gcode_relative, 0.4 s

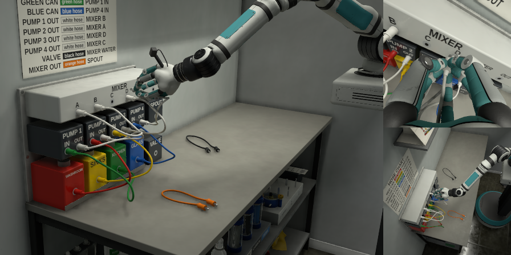R 716 491 334, 90 8 -43, -14 -88 -46, 11, tips 0 -12 146, 13 -4 146, 8 10 146, -7 13 146, -14 -4 146. Base. Camera -110 1666 641, 45 -84 -29, -88 -48 3

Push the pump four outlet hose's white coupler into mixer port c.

G91 G1 X2.4 Y32.0 Z-13.7 A-6.2 B-0.6 C-0.9 S21.3
